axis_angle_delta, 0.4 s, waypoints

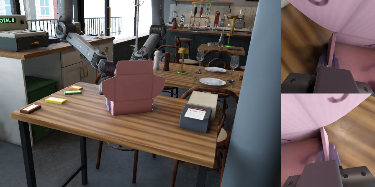R 432 -29 842, 53 9 -84, 16 -99 0, 11. L 396 165 840, 52 9 -85, 17 -98 0, 10. Camera 1487 -92 1305, -92 18 -34, 17 98 5

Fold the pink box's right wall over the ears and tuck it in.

right position: 0.1 -0.1 -1.4; rotation: 0.27 -0.96 0.01 1.1; gripper: 3.0
left position: -0.1 -0.1 -0.3; rotation: -0.05 -1.00 0.00 2.1; gripper: 3.0
